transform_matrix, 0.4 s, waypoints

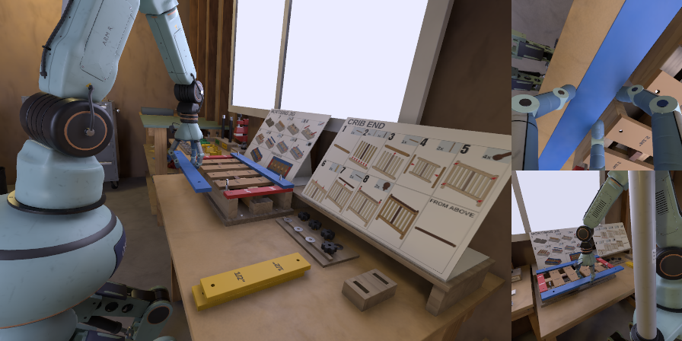R 249 216 109, 0 0 -100, 100 1 0, 54, tips 0 -38 147, 29 18 146, -29 18 146. Base. Camera 88 -610 340, 45 85 -28, 89 -45 8
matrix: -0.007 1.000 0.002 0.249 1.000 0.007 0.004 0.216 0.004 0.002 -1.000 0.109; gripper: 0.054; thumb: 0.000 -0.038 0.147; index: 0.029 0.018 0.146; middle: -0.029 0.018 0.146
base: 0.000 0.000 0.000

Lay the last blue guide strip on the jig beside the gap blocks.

matrix: -0.006 1.000 0.001 0.325 1.000 0.006 0.000 0.219 0.000 0.001 -1.000 0.142; gripper: 0.039; thumb: 0.000 -0.029 0.145; index: 0.026 0.012 0.145; middle: -0.027 0.011 0.145
